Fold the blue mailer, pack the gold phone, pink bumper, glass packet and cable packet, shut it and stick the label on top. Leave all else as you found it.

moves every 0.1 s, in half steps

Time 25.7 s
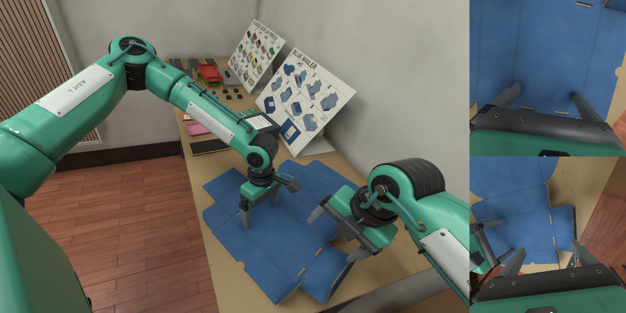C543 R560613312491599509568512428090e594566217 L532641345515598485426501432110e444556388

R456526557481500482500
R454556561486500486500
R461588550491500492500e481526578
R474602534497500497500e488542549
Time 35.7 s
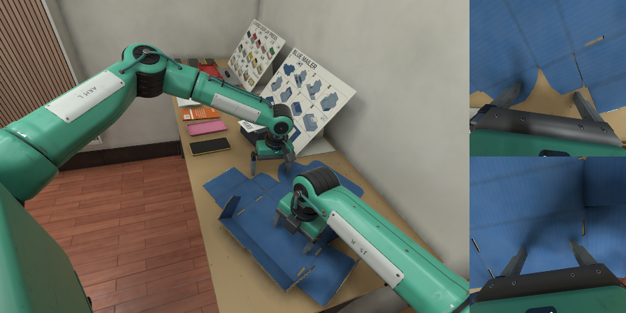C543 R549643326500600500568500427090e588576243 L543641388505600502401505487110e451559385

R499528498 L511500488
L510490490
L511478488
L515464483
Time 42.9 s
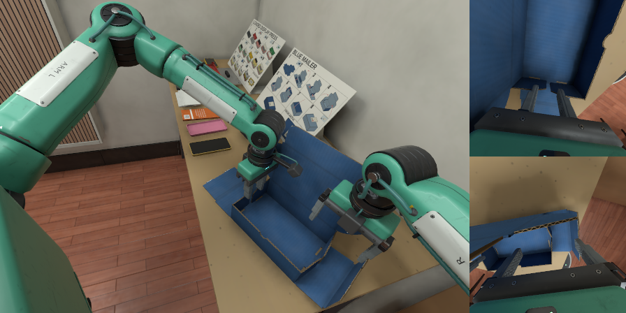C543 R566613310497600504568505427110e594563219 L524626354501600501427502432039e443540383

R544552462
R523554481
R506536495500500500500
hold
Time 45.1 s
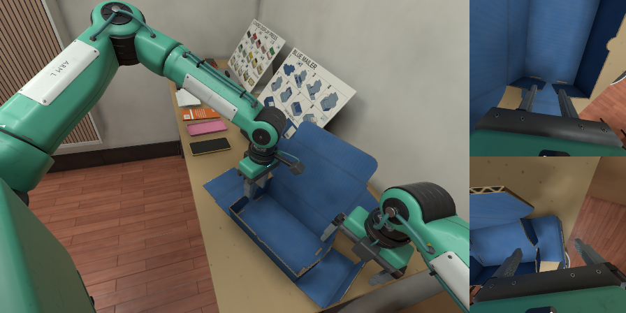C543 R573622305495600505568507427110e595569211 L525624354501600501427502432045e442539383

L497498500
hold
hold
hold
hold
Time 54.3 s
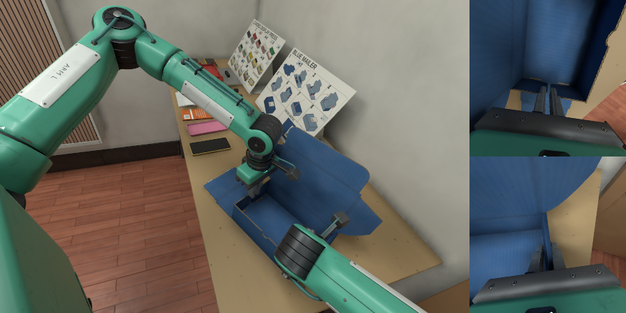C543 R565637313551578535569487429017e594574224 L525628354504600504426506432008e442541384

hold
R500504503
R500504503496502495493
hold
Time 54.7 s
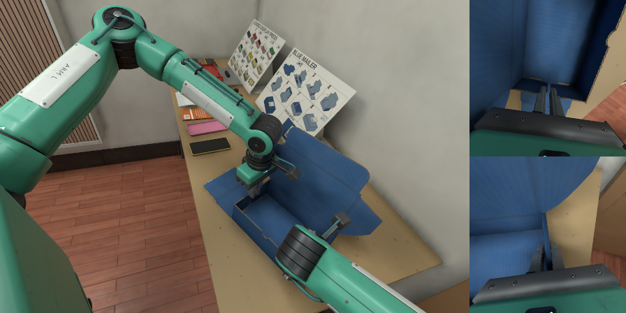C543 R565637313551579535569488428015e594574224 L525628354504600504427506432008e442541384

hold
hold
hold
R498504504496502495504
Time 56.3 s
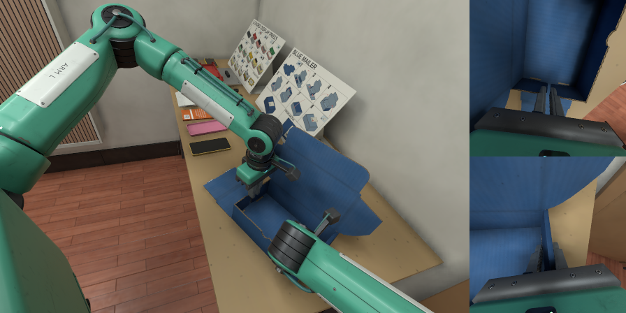C543 R565639312557578527568475431023e593573230 L525628354504600504426506432009e443540384

R503536500497504490507 L489460506497490503540
L484448515497476503540
R503534500501502492507 L478456523498456501500e466472499
L470476530498440501500e464476501
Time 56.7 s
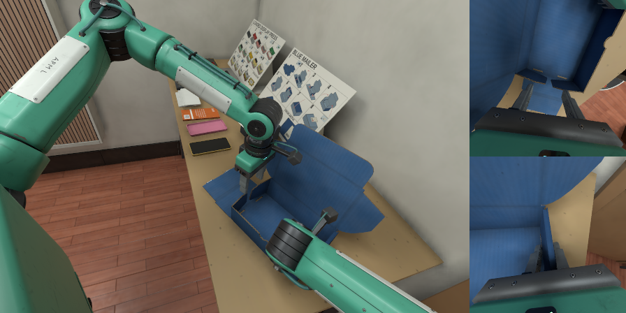C543 R565639312558578525567473431025e592573231 L522619356502600502439503421060e437536384

L465492536498430501500e461486506
L462496542496428501500e458486506
L462498542496428501500
L462498542498428501500
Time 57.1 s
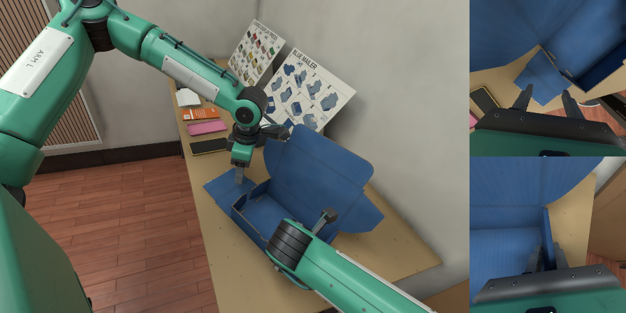C543 R565639312558578525567473431025e592573231 L514618364502600501486501401060e428533385

L462502539498430501500e459512513
L463504540497428503500e457522517
L467518542494428499500
L474532541493432498500e461536519
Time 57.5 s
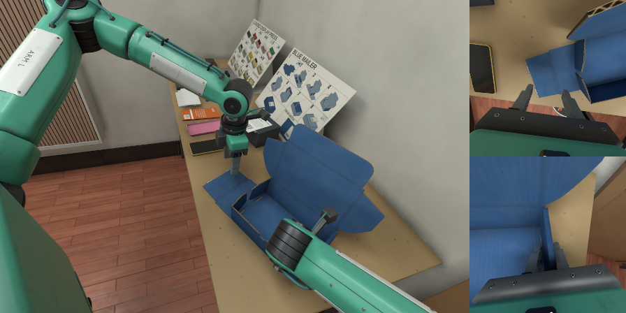C543 R565639312558578525567473431025e592573231 L506619372501600499537499407060e419536388

L481542536492440496500e464550522
L487542531492448496500
L492530519495468497500
hold
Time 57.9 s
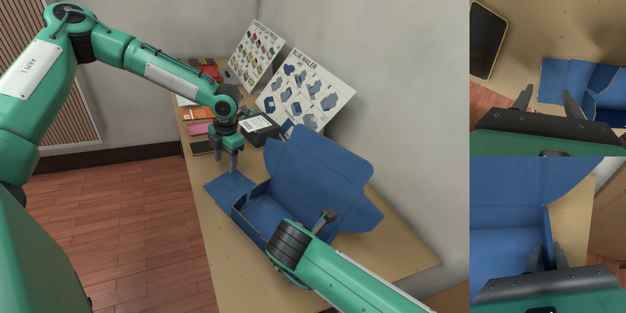C543 R565639312558578525567472431025e592573230 L503627379505600495567493426060e413544391

hold
hold
hold
L501500502
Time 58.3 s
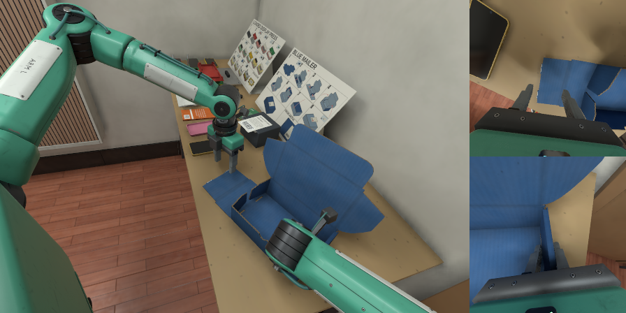C543 R565639312558578525567472431025e592573231 L503627379505600495568493427060e413544391

hold
L502512499
L501536494498500501500
L499554493
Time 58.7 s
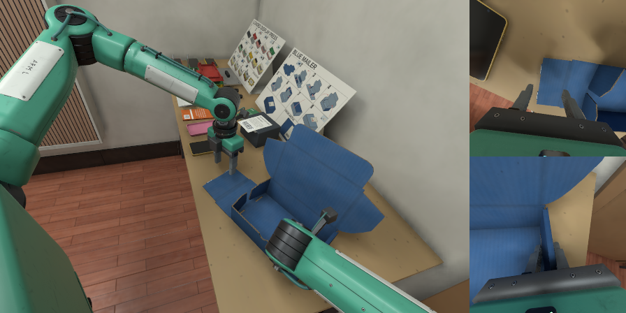C543 R565639312558578525567472431025e592573231 L503630378505600495568493427060e413545391

L501558494
L502550493500498500500e512534508
L503540495e508536509
L507526492e512526506
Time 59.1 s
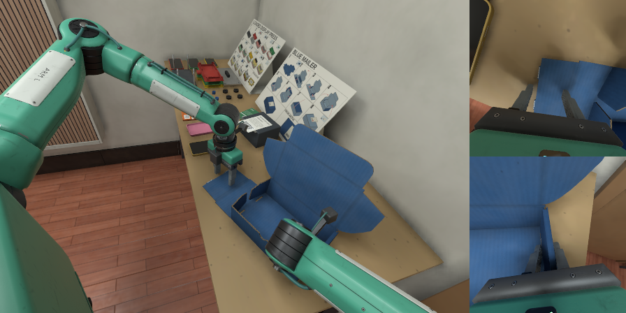C543 R565639312558578525567472431025e592573231 L503641377504600495568493427060e416552393

L514512486
L516504482
L513502487
L507494492
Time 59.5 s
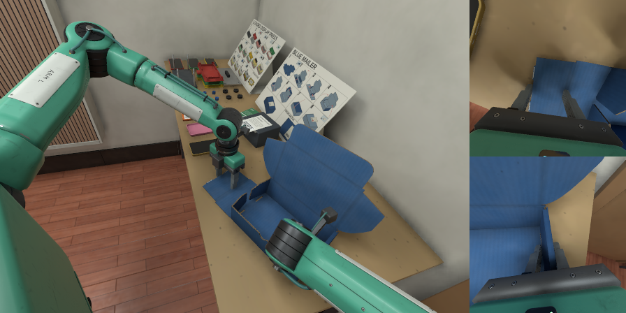C543 R565639312558578525567472431025e592573231 L505641375504600496569494427062e418552393

L507484492
L510472490493502495500
L513462487491502492500
L519454482488500489500
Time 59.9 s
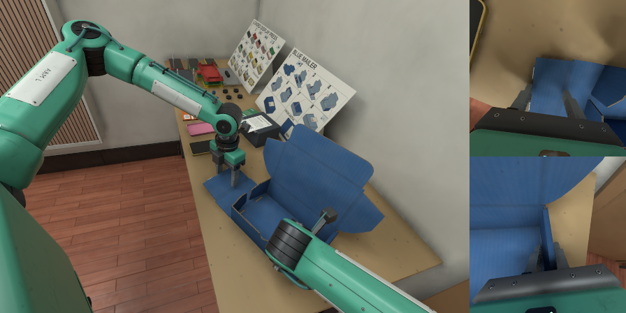C543 R565639312558578525567472431025e592573230 L505637375506600493568491427063e416551393

L529446472486500486500
L538448461485500484500e500492497
L548460451486502486507e517492496
L551474446490500490511e535494495
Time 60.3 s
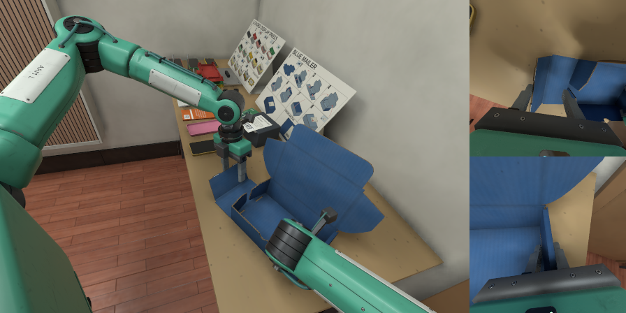C543 R565639312558578525567472431025e592573231 L511627368514598485567480428061e416549392

L553484444493500495500e549494494
R503530500 L551492443497500500516e561490489
L550502444501500502500e570490484
L548516448505500503517e577494481
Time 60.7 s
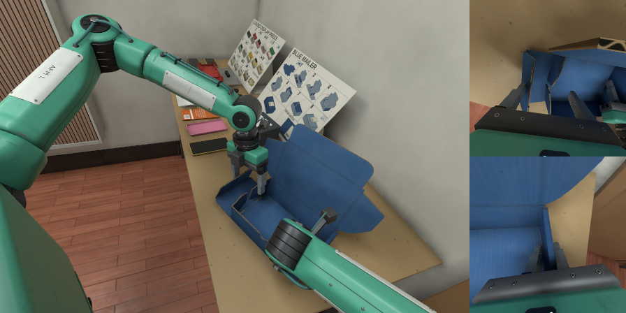C543 R565639312558578525567472431025e592573231 L522625357515598484567478429089e428547390

L543530452508500507500e579498480
L537540460508500509503e578502478
L528546467506500508500
L513536487507500505500
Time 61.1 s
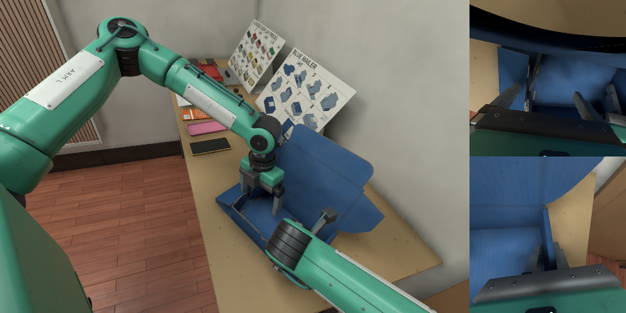C543 R565639312558578525567472431025e592573231 L530632349509599490568486428110e443547386

L496508514505500503500
L480490539
L470492555503500503500
L465506559503500503500e462502513
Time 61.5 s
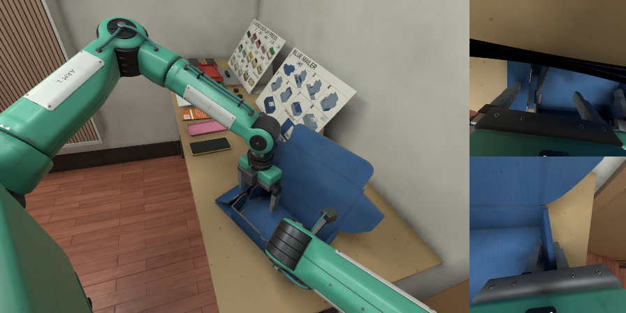C543 R565639312558578525567472431025e592573231 L526632355507600493568490428110e440547387

L469518554504500505500
L476526540
L486530521503502503500
L495532507
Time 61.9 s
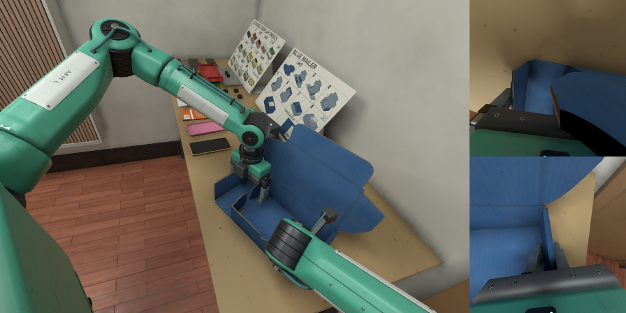C543 R565639312558578525567472431025e592573231 L521637363504600495568493427110e436549389

L502530499503500500500
L506526495
L511514488501500502500
L516506482
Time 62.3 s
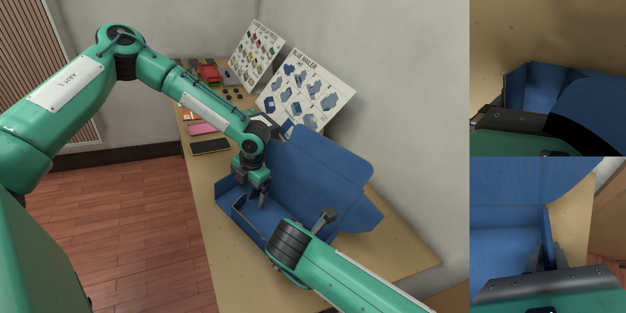C543 R565639312558578525567472431025e592573231 L522641362503600497568495427110e439551388

L521506478e526500491
L518500481
L518490481493500495500
L518478481490500490500
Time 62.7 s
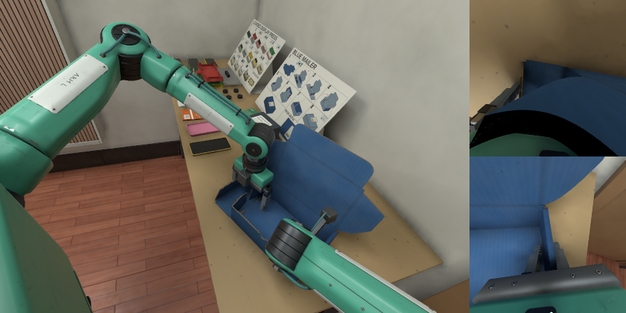C543 R565639312558578525567472431025e592573230 L523641361501600498569498427110e442550387

L518468481487502487500
L520462476483502485500
L521458475477500478500
R501530502502500493507 L523454474470500470500
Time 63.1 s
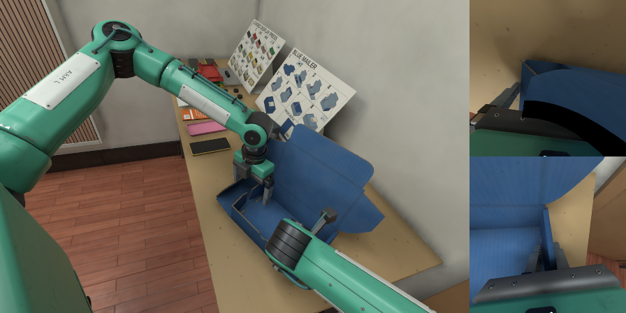C543 R565639312558578525566472431025e592573230 L524633361508599490568487428110e436549389

L526454471469498466500e440526521
L529456469468498464500e443528518
L529460466467498462500e443538518
L524464475470498463500e443544518
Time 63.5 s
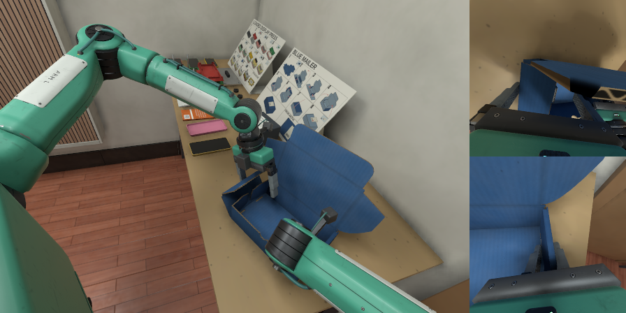C543 R565639312558578524566472430026e592573231 L528624356529592472563460433110e425554392

R503530500 L519464479471496464500e449548516
L519470479471496467500e459550513
L519476479470498470500e465554511
L516484485475500476500e475548507
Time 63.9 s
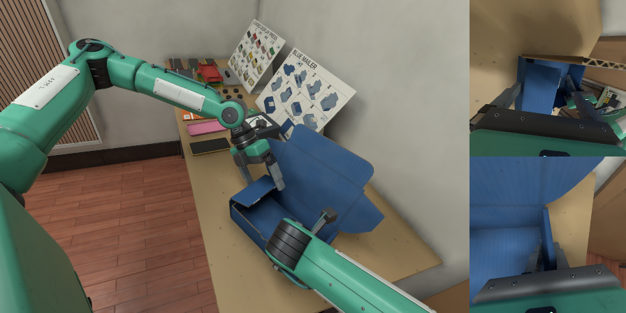C543 R565639312558578524566472431026e592573231 L532618352550575457551434445110e416563395

L509492492
L505498496495500497500
hold
hold
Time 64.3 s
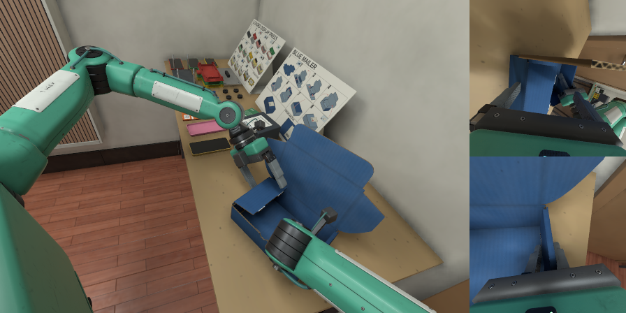C543 R565639312558578524566472431026e592573231 L533617351553570452548428449110e414566396

L498508504497500497500
L493514508496498495485
L490516510493498495500
L490514510493500495469
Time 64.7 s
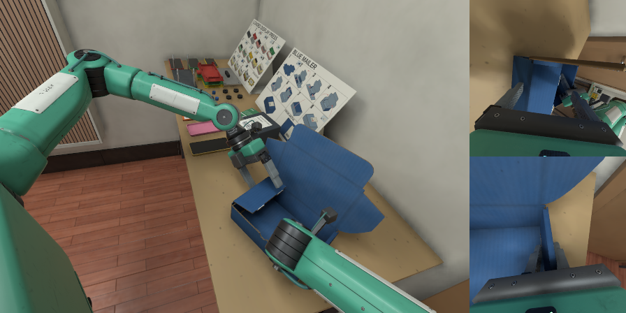C543 R565639312558578524566472431026e592573231 L532619352555567451546426451095e411569396

L493514511493500495500
L495514509495500494484
L492516509493500495500
L493512508493500495483
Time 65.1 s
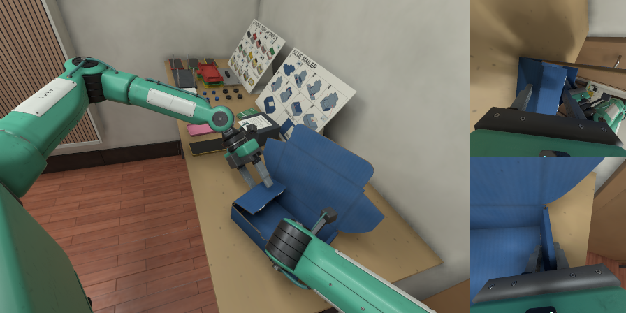C543 R565639312558578524566472431026e592573231 L530622354558563448543423454064e408574396

L495510507
hold
hold
L502502499503500500500
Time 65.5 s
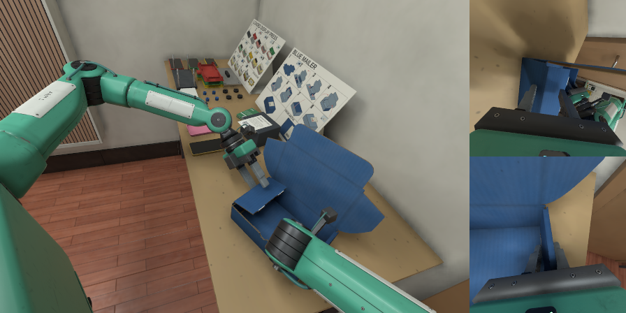C543 R565639312558578524566472431026e592573231 L529623355558562447543422455047e406576396

L505504496512498508500
L505506493523498515500
L505506493529496520500e543432496
L505508493532496523500e552424491
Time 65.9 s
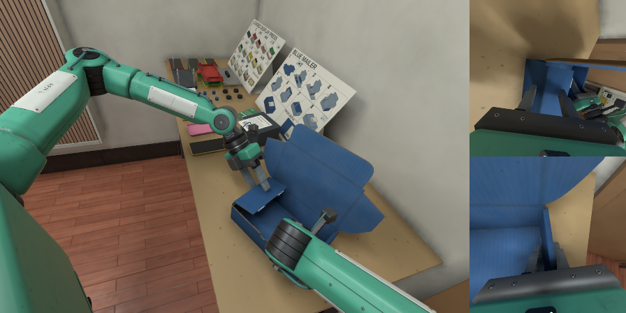C543 R565639312558578524566472431026e592573231 L529624354552576460552435444047e411567396

L505510493533496522500e558424486
L506510495533496522500
L505510493533496522500
L505510493533496522500
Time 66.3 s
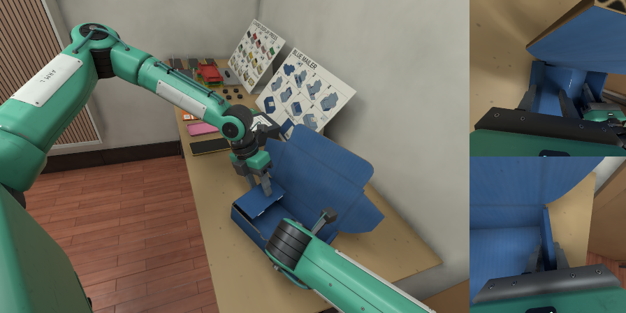C543 R565639312558578524566472431026e592573231 L530626354539590482562459433047e423552392

L503512495537494517500
L503514495538494508500
L502514496538494505500
L502516496538496503500
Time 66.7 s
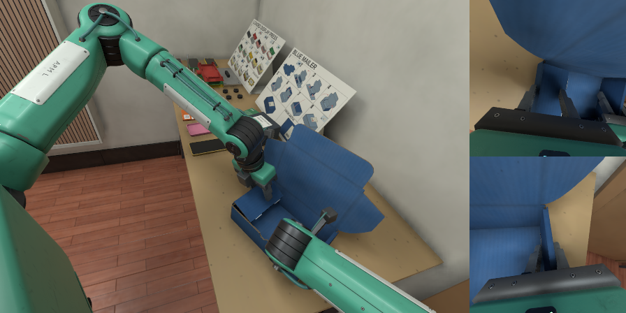C543 R565639312558578524566472431026e592573231 L530627354534594509567483428047e434541387

L500520497538496503500
L498522501538498500500e560472466
L497524503538500500500
L497524505540500498500
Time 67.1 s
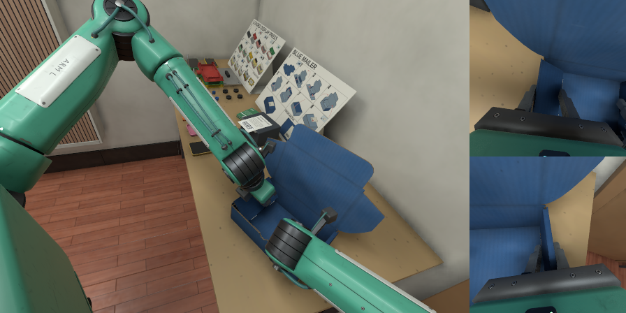C543 R565639312558578524566472431026e592573231 L530631354533587535568504426047e446535380

L492524506537500498500
L492520509532502498495e538516487
L490514510520502496500e515526503
L490508510512502498490e499524511
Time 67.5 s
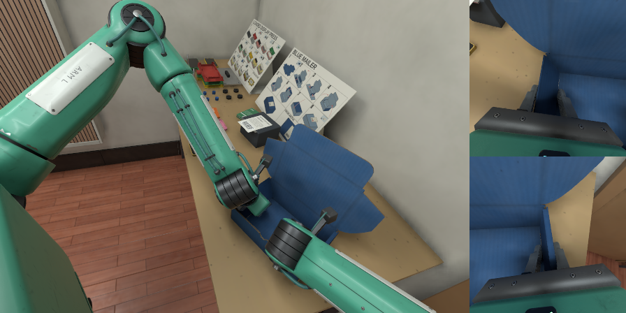C543 R565639312558578524566472431026e592573231 L529634355536578551567516428037e454537377

L489504512504500499489e490516513
L489504512501498502490
L490508513498498501490
L493514511498498501490
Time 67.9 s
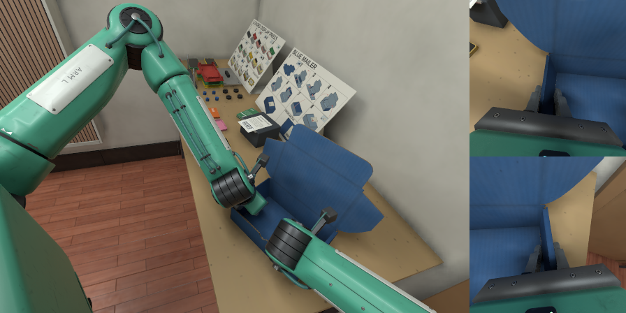C543 R565640312558578525567472431026e592573231 L528635356537578551567515427025e452539379

L495512509500498500500
L497510505501500502492
L497508505501500502490
L497508505503498503490
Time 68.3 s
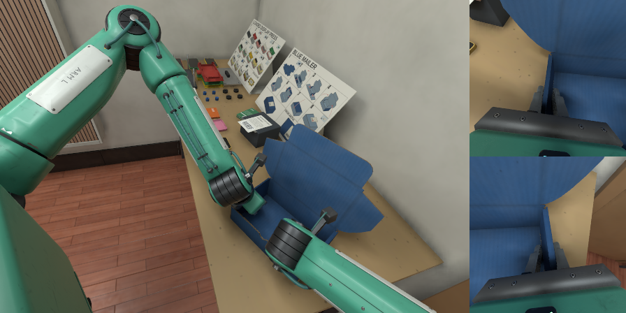C543 R565640312558578525567472431026e592573231 L527636357538578550567514427019e450540380

L498506504503498503500
hold
hold
hold
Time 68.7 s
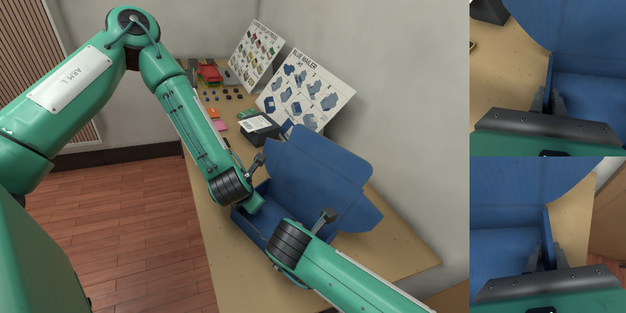C543 R565640312558578525567472431026e592573231 L527636357538578550567514427017e450540381

L500504503504498505490
L500504503503498503507
L500514503504498505507
L500526503506498508507e522522498
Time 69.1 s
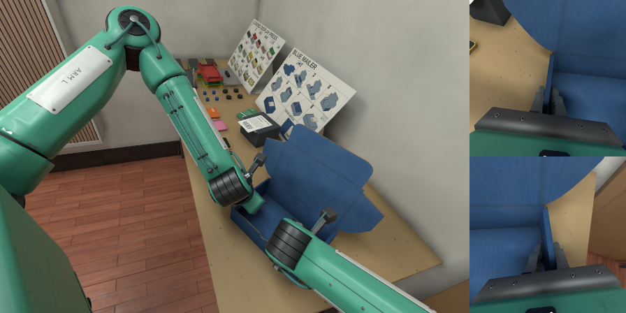C543 R565640312558578525567472431026e592573231 L527636357537578550568514428016e450541381

L498534504506500508500e520534502
L498536504508500509507e521540504
L499536506510500510500
L499536506513500510507
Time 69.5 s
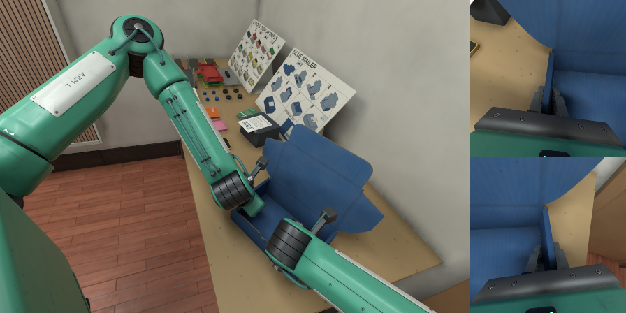C543 R565640312558578525567472431026e592573231 L526638357533578553566520428020e451544381

L499534506515500509500
L499534506515498509507
L499534506513496507500
L499534506511498504507
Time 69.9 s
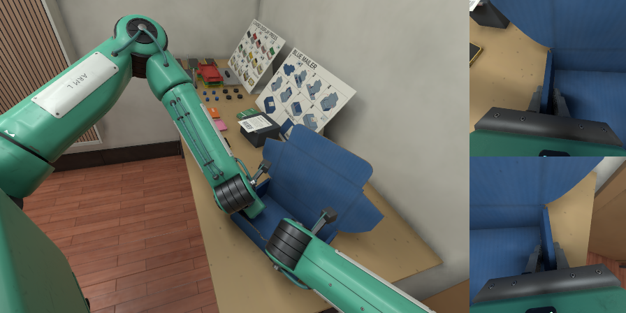C543 R565640312558578525567473431026e592573231 L526638358531577555565526428023e454544380

hold
hold
R501516502 L501518504508496501507
R501502502 L501504504
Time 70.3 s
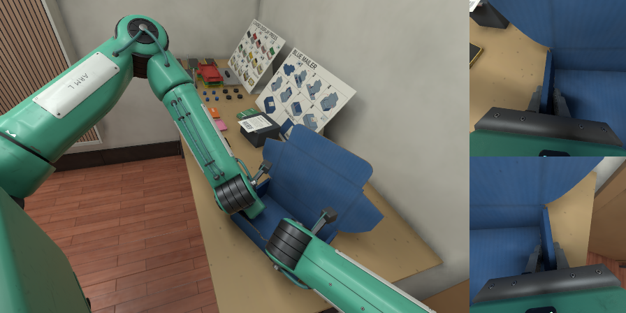C543 R565640312558578524567472431026e592573231 L526638358530577556564527428024e454544380

R501484502 L503486503
R498466501 L501468502
R496458498 L499456498e501466486
R492458496 L496458495e500468487
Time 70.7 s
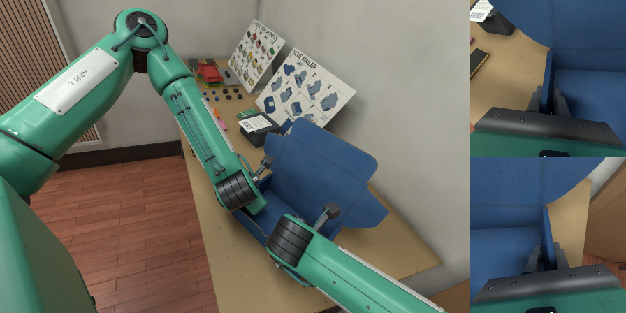C543 R566634312560576526566472430026e592571230 L526632358530576558565528430024e453540379

R493474498 L497476497
hold
L500500500
hold
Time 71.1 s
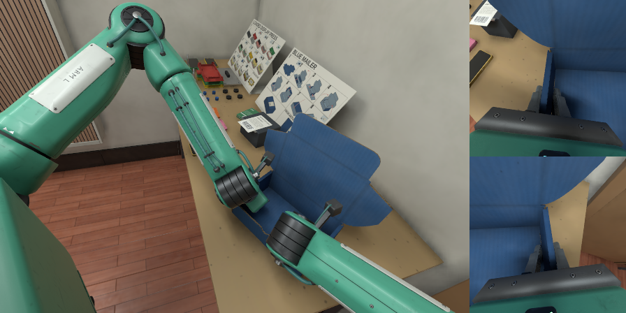C543 R566632312560576526566472430026e592569230 L526630358530576558565528430024e452538378

hold
B500505496
B499515489
B498526481
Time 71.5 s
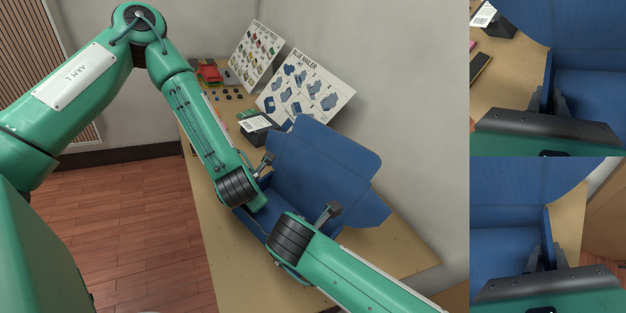C543 R565632312560576525564472429026e590569230 L527630358531576558564528428024e452538380

B497536474
B497546468
B497554462
B497560457
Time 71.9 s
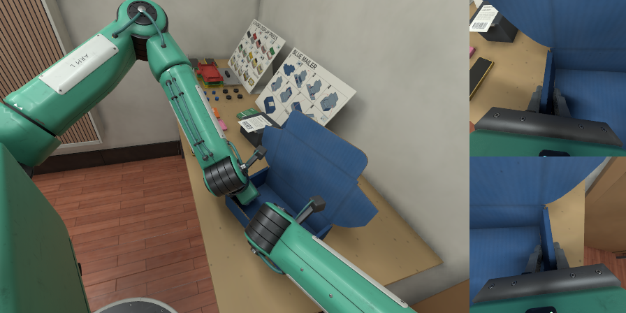C543 R556632313562576519557472423026e576569229 L523630363537576554557528422024e452538391

B497565453
R497498503 B496569450
B496571449
B497570450
